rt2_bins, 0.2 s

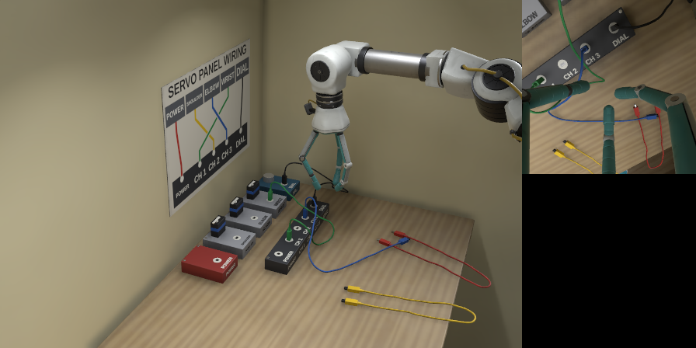R 633 -595 901, -10 -3 -99, -96 -27 10, 31, tips 0 -36 199, 13 8 199, -14 8 200. Base. Camera 523 706 1587, 19 -87 -46, -98 -22 1

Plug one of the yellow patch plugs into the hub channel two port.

0 124 137 126 129 127 125 209 128 128 128 128 128 128 128 128 128 128 128 128
